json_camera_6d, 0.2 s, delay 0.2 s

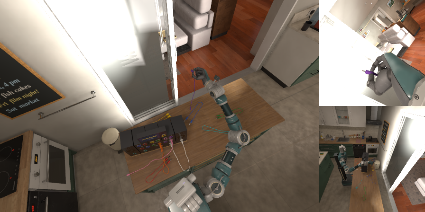R 226 -239 1013, -92 -28 28, 38 -81 44, 1, tips 18 34 106, 19 55 109, 6 45 63, -11 43 56, -22 42 51. Base. Camera 2213, -14 -52 -84
{"arm": {"position": [0.226, -0.239, 1.013], "rotation": [-0.099, -0.513, -0.853, 0.384, -0.810, 0.443], "gripper": 0.001, "thumb": [0.018, 0.034, 0.106], "index": [0.019, 0.055, 0.109], "middle": [0.006, 0.045, 0.063], "ring": [-0.011, 0.043, 0.056], "little": [-0.022, 0.042, 0.051]}, "base": [0.000, 0.000, 0.000]}

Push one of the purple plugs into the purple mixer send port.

{"arm": {"position": [0.225, -0.239, 1.012], "rotation": [-0.099, -0.513, -0.852, 0.384, -0.810, 0.443], "gripper": 0.000, "thumb": [0.019, 0.041, 0.102], "index": [0.021, 0.047, 0.104], "middle": [0.006, 0.045, 0.063], "ring": [-0.010, 0.043, 0.056], "little": [-0.021, 0.041, 0.052]}, "base": [0.000, 0.000, 0.000]}
